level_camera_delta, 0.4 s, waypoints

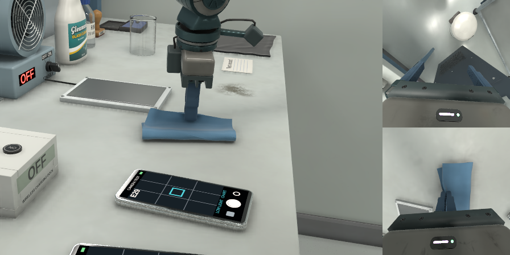R 18 284 699, -1 99 14, 7 14 -99, 2. L 250 218 -271, 0 100 0, 58 0 -82, 110. Camera 314, 3 41 91, 100 -7 0

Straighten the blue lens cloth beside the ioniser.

R500499505500500500528 L500500500500500500500
